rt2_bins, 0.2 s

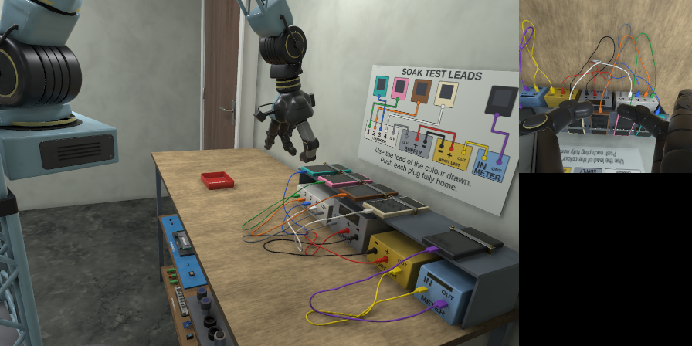R 549 -346 264, 25 -11 -96, 39 92 0, 35, tips 0 -30 158, 30 121 160, 0 28 160, -30 125 157. Base. Camera -140 -821 489, 71 63 -32, 68 -73 7

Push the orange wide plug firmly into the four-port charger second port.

0 137 147 122 124 120 129 200 128 128 128 128 128 128 128 128 128 128 128 128 128 128 128
